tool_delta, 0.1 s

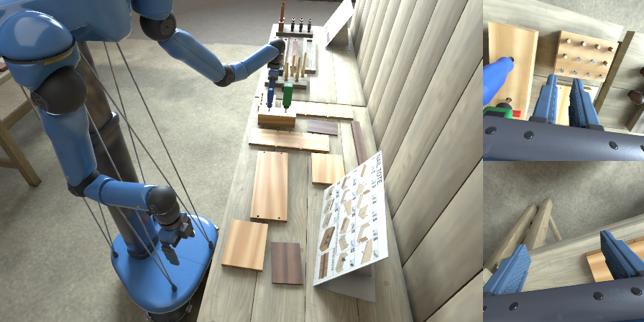R -191 873 516, 11 99 -5, 34 1 94, 94. L 148 837 1409, -6 99 9, 11 -8 99, 20. Base. Camera 993, 0 69 72, 100 1 0

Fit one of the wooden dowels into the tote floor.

R500500500 L502504516503499500500 B500500500
